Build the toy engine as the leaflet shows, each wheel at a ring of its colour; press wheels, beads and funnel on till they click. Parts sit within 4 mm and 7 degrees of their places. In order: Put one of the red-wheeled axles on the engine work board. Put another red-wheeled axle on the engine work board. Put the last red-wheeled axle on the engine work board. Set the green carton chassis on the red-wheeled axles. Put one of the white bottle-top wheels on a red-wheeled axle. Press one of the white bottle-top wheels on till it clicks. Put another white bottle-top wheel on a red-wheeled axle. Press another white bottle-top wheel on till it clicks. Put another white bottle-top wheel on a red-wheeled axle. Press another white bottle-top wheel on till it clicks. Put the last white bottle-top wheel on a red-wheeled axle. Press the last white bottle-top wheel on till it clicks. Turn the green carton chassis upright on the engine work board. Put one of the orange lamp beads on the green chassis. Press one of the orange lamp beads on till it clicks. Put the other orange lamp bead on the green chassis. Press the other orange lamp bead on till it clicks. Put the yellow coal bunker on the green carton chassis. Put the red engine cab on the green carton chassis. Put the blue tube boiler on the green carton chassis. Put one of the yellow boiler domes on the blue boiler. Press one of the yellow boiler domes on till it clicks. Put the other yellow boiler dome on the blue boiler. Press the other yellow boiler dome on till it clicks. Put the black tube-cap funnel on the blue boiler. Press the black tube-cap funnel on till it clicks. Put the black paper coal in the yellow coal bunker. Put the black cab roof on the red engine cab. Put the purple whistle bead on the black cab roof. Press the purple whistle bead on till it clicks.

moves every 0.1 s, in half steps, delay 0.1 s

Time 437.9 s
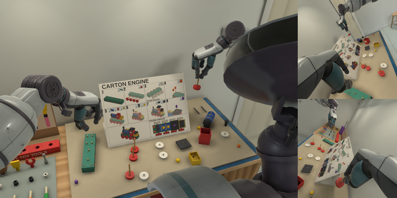C535 R561637498489599501401489502000t521544654i525564655m509556579e674613429 L447647416502599510439509422012t521465653i524420655m509445593e394613286

R455462397e512486493
R455462397498496501500e509486495
R456464398498496501500e504484500
R458464397498496501500e501484502
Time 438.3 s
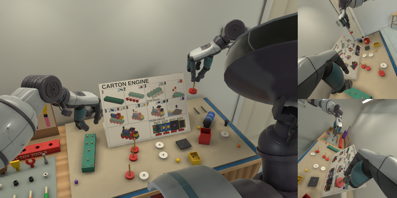C535 R551629476489599501401489499000t521544654i525564655m509556579e677610428 L447646416502599510439509422012t521465653i524420655m509445593e394613286

R456466398498496501500t503509497i500495498e491482505
R454464402498494501500
R446482409
R439502417498496501500
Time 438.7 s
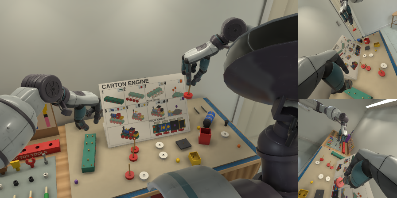C535 R542621455489599500401489496000t521543654i525563654m509556579e676605428 L447646416502599510439509422012t521465653i524420655m509445593e394613286

R427516429498496501500e457498525
R422532439498496501500e441502529
R414544445500496500500e431510532
R411550449500496500500e428516532
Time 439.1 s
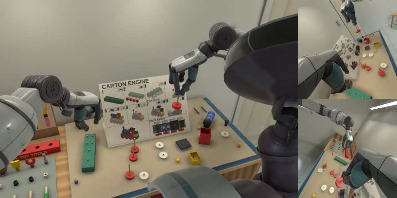C535 R527624439489599499401489494000t521543653i525562654m509556579e666605434 L447647416502600510438509422012t521465653i524420655m509445593e394613286

R411554452500496500500e423518530
R409556453499496503500e421520527
R409556453499496503500
R411556452501496502500
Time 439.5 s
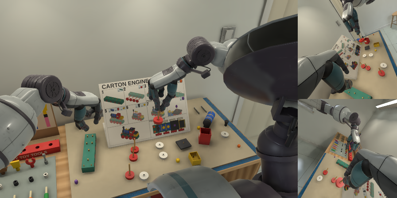C535 R506637427489599498401489490000t521543653i525562654m509556579e645610442 L447646416502600510438509422012t521465653i524420655m509445593e394613286

R417562455
R427566461501496502500
R445578472e447538505
R461590481501498502500e465544499
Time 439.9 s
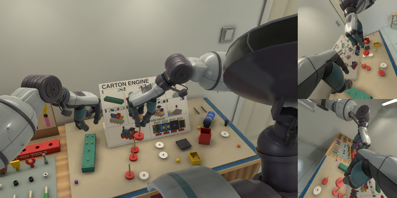C535 R490648419489599498401489488000t521543653i525562654m509556579e632615444 L447647416502600510439509422012t521465653i524420655m509445593e394613286

R478602490501496502500e485554494
R491608496e495558491
R500600500
R503588501500498500500
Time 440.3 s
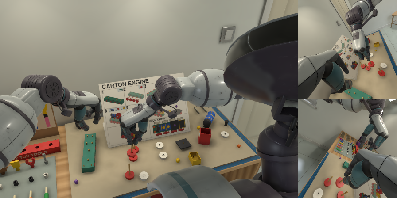C535 R484672416489599498402489485000t521543653i525562654m509556579e627628443 L447647416502599510439509422012t521465653i524420655m509445593e394613286

R501564502
R500546500
R500522500501500502500
R500510500
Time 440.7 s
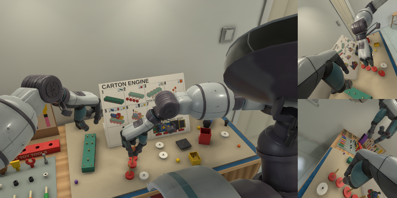C535 R485684416489599498402489484000t521543653i525562654m509556579e627634441 L447646416502599510439509422012t521465653i524420655m509445593e394613286

hold
hold
R500500500
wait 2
R495504503502500495500
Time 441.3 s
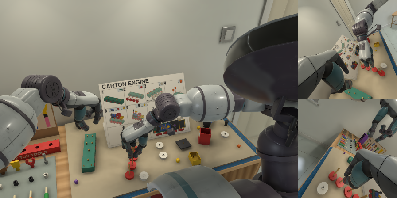C535 R484685416489599498402488484000t521543653i525562654m509556579e628635441 L447647416502599510439509422012t521465653i524420655m509445593e394613286

R489508509501500490500
R490510506
R496512500501500497500
R500510500
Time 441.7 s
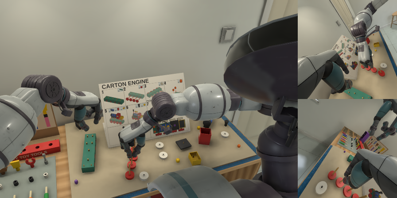C535 R483686417493600499402493484000t521543653i525562654m509556579e624634442 L447647416502599510439509422012t521465653i524420655m509445593e394613286

hold
hold
hold
R500502500t502508498i500498499
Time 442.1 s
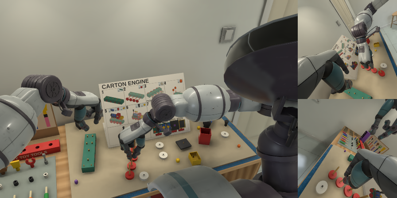C535 R483687417493600499401493484000t521543653i525562654m509556579e624634442 L447646416502599510439509422012t521465653i524420655m509445593e394613286

Rt501503499i500499500
Rt500499500i500501500
hold
Rt500499500i500501500
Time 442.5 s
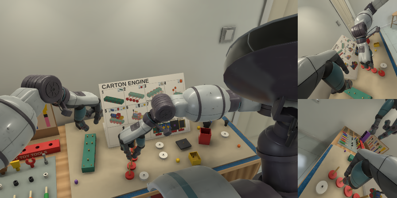C535 R483688417493600499401493484000t521540654i526562654m509556579e624634442 L447646416502599510439509422012t521465653i524420655m509445593e394613286

Ri499503501
Rt501498500i499506502
Rt501495499i498512501m500499504
Rt501492499i498518500m500500507
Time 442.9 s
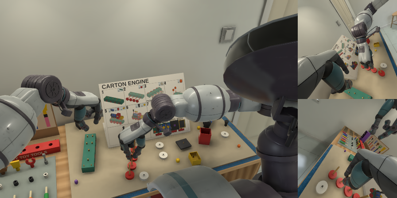C535 R483688417493600499401493484002t521538654i525567656m509556579e624634442 L447647416502599510439509422012t521465653i524420655m509445593e394613286

Rt500492499i498518500m500500507
Rt500495500i499509500m500500504
Rt500499501m500500503
R500498500t500502500m500500503
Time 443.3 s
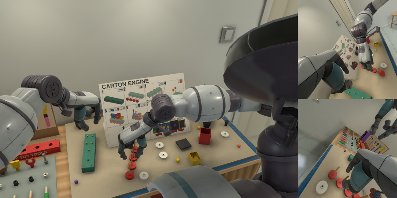C535 R483688417493600499401493484017t521531653i523582655m509555586e624634442 L447646416502599510439509422012t521465653i524420655m509445593e394613286

R500488500t500503500
R500476500t500503500m499500503e498480505
R500470500t500503500m499500503
R500472500
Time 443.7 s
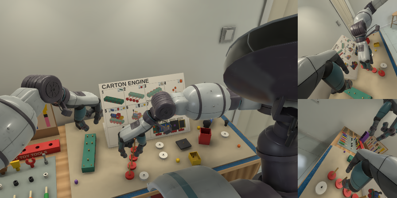C535 R483685417493600499401493485014t522534653i523581655m509555589e624633442 L447647416502599510439509422012t521465653i524420655m509445593e394613286

R500482500m500500502
hold
Rm500499502
hold
hold
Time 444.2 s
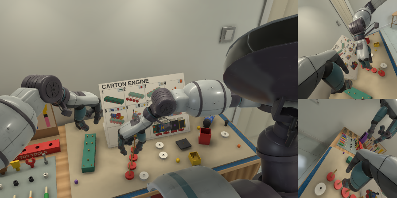C535 R483681417493600499401493484012t522535653i523581655m508554593e624630443 L447647416502599510439509422012t521465653i524420655m509445593e394613286

Rt499495501i500507501m500500505
Rt499480503i501522503m499507527
Rt499464501i504534501m498535552
Rt500458498i508535499m500565554
Rt501469496i509528496m501562533
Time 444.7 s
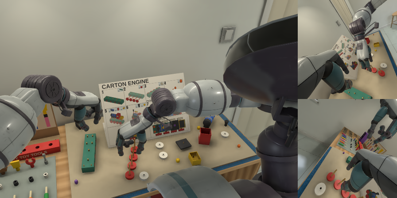C535 R483681417493600499401493484043t521517656i524601658m507561622e624630443 L447646416502599510439509422012t521465653i524420655m509445593e394613286

Rm503544510
Rm502520500
hold
Ri501501500
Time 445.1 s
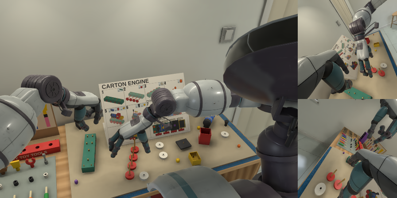C535 R483681417493600499401493484119t521487652i533629654m509627655e624630443 L447646416502599510439509422012t521465653i524420655m509445593e394613286

hold
hold
R493494504t500506501i500499500m500498500 L488490484499496503500
R484488509501498497500t500509501i500496500m500495500 L478480469498490504500
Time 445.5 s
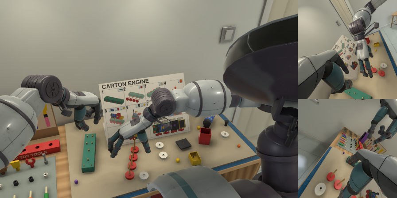C535 R483681417493600499401493484119t522487652i534628654m509630654e623630443 L447646415502600510439509422012t521465653i524420655m509445593e394613285

R468480516t500511501i500493500m500491500 L474476462498488504500
R450476526501500497500t500511500i500493499m500490500 L476480465498490504500
R432476538t500511500i500494498m500489500 L484488479499494503500
R417480549501502497500t499511500i500494499m500489500e420482501
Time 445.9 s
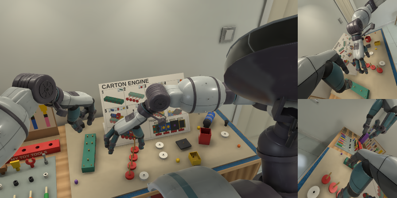C535 R477678421495600499401495484101t522499653i533619656m509621654e617628443 L442642409498600508444506417012t521465653i524420655m509445593e395610278

R409488554i500492500m500489500e409478498 L498500501
R404496557501500497500t500507500i500490500m500489500
R404508557502500496500i500489500m500495500
R404516554t500504500i500495500m500495500
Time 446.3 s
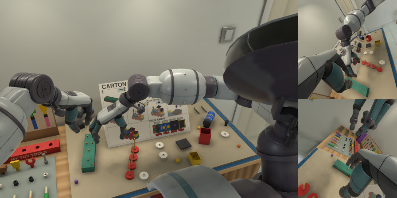C535 R456675433498600498401497484076t521510653i533608654m509606654e593625442 L441642408498600508445506417012t521465653i524420655m509445593e395609277

R411528550502502499500t500499500i500499500m500499500
R421538547502502499500t500503500i500499500m500497500e414512473
R437544538t500501500m500499500e428512474
R454542528504500500500
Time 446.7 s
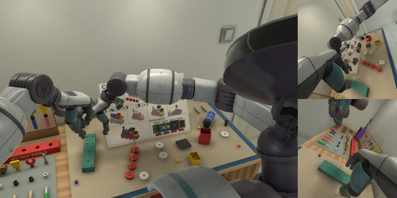C535 R440680443500600498401500484072t521512653i533604654m509604654e577627438 L441642408498600508445506417012t521465653i524420655m509445593e395609277

R473540518t500505500i500497500m500497500
R489532509t500501500i500499500m500499500
R497520502
R499508503t500498500
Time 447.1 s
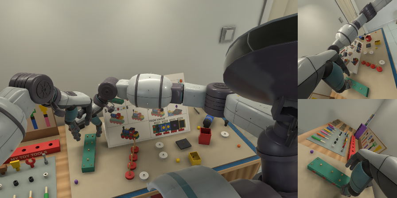C535 R434688447501600500401500484065t521516653i533602654m509602655e569630434 L441642408498600508445506417012t521465653i524420655m509445593e395609277

R500502500
hold
hold
hold
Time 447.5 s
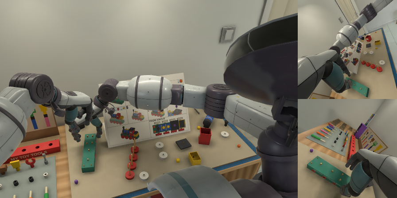C535 R433690447500600500401500484067t521514653i533602654m509602655e569631434 L441642408498600509445506417012t521465653i524420655m509445593e395609277

R501508502500502500500
R504516502500504500500
R504526502
R503532501500502500500
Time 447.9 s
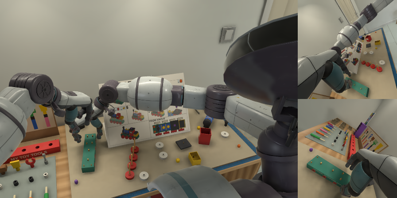C535 R434692447500600500401500486067t521514653i533602654m509602655e569632434 L441642408498600509445506417012t521465653i524420655m509445593e395609277

R502534499
R502530499
R500520500
R500512500e498498501
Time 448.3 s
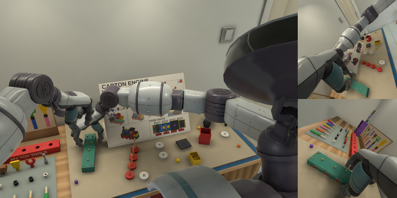C535 R434698447500600500401500487067t521514653i533602654m509602655e570635433 L441642408498600508445506417012t521465653i524420655m509445593e395609277

R500506500e498496501
R500502500
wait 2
Li500499500
Lt500505502i500492502m499500505
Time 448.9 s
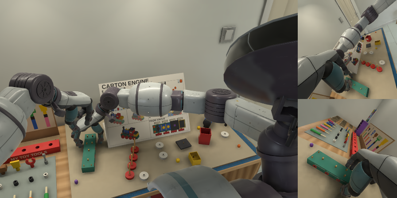C535 R434699447500600500401500487067t521514653i533602654m509602655e569636433 L441642408498600508445506417012t521465653i524420655m509445593e395609277

Lt500520503i501478503m499499523
Lt500536502i504463501m497473550
Lt501541497i507462497m500434554
Lt501531496i507473496m501435537
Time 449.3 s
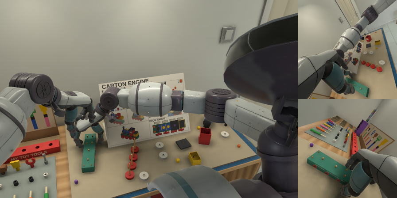C535 R434699447500600500401500487067t521514653i533602654m509602655e569636433 L441642408498600508445506417057t521490656i526391658m507435631e395609277

Li507486496m503450511
Lm502478500
hold
hold
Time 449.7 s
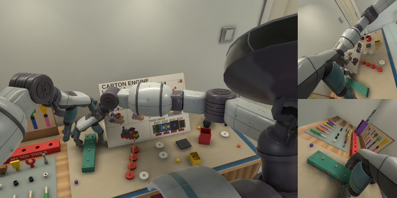C535 R434699447500600500401500487067t521514653i533602654m509602655e569636433 L441642408498600508445506417119t522514652i533374655m509372654e395609277

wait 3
Rt500502500i500499500m500499500 Lt500494501i500498499m500502500
Rt500505500i500495500m500495500 Lt500491501i500501499m500505500
Lt500488501i500504499m500509500
Rt500505500i500495500m500495500 Lt500489500i500505498m500510500
Rt500504500i500495500m500495500 Lt499489500m500511500
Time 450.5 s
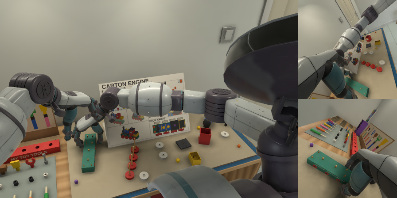C535 R434699447500600500401500487060t521518653i533598654m509598655e569636433 L441642408498600509445506417107t522505653i533379656m509375654e395609277

Rt500504500i500495500m500495500 Lt499489500i501505499m500511500
Rt500503500i500495500m500495500 Lt500489500i501507500m500511500
Rt500504500i500495500m500495500 Lt500489500i500510500m500511500
Rt500504500i500495500m500495500 Lt500488500i500511500m500511500
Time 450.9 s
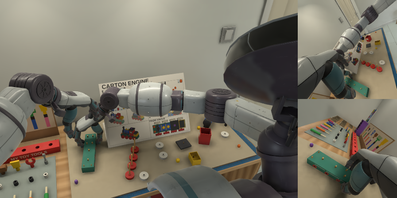C535 R434699447500600500401500487050t522522653i533593655m509593655e569636433 L441642408498600508445506417083t521491653i534387654m509389654e395609277

Rt500499500i501500500m500499500 Lt500490500i500511500m500511500
Rt500504499i500499499m500499499 Lt500491500i500511500m500511500
Rt500509499i500497500m500497499 Lt500499500i500511500m500510500
Rt501513498i499495499m500495498 Lt500499500i500505500m500505500
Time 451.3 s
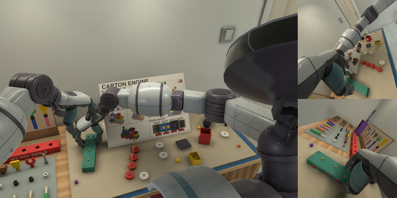C535 R434699447500600500401500487048t522522653i534591654m509590655e569636433 L441642408498600508445506417057t521479653i534400654m509402654e395609277

Rt501511498 Lt500499500i500505500m500503500
Rt501512498i499493499m500493498 Lt500497500
Ri500493499m500493499 Lt500499500i500501500
Lt500495500i500503500m500503500
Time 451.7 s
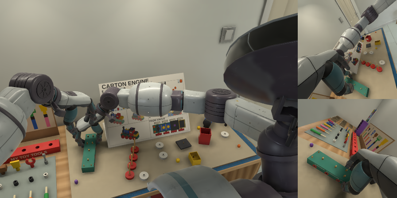C535 R434699447500600500401500487044t522525653i533590654m509590654e569636433 L441642408498600508445506417048t521477653i534408654m509408654e395609277

Lt500499500i500501500m501500500
R500498500 Lt500496500i500502500m500501500
R500490500498500501500 Lt500501500i500499500m500499500
R500480500
R501462502497496506500
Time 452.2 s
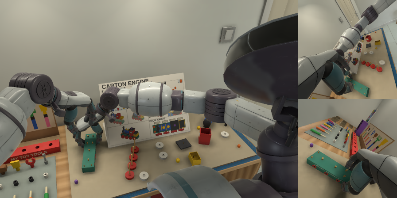C535 R434698447500600499401500487044t522525653i534590654m509589655e570635433 L441642408498600508445506417044t521474653i534409654m509409654e395609277

R503442501494494513500
R504418502490492519500e531494514
R505400504488490523500e536492514
R506390503486488528500e535500513 L509496500501502497500
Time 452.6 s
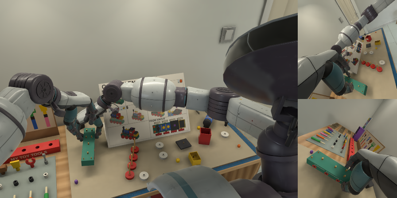C535 R434684447489599495402488482044t522525653i534590654m509589655e576634436 L441642408498600508445506417046t521475653i534409654m509409654e395609277

R508388502483486530500e532510507 L517492497505504493500
R516394500483486530500e532520505 L533488493508510486500
R528404496483486530500e539528503 L545482490511516480500
R548418487484486532500e557540502 L556478489516518475500
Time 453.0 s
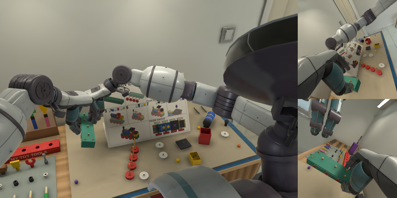C535 R435663447472595484408469476044t522525653i534590654m509589655e581635437 L445640407503599512442512419046t521475653i534409654m509409654e395609275

R567430480484486532500 L560478489516520472500
R586446474483486530500 L563478490516520472500
R600460469481486531500 L563480490515520471500
R605474466481484531500e590584476 L563478490517520470500
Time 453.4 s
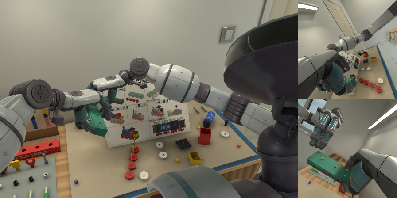C535 R448647443454584471420446472044t522525653i534590654m509589655e595645437 L458635405524595521436532430046t521475653i534409654m509409654e396608271

R604482464483484530500e584582470 L563478490517520470500
R594488467485486527500e570576465 L560484492515520473500
R580496471485488522500e555566464 L554492494512518477500
R557500479488490516500 L541502500509512483500
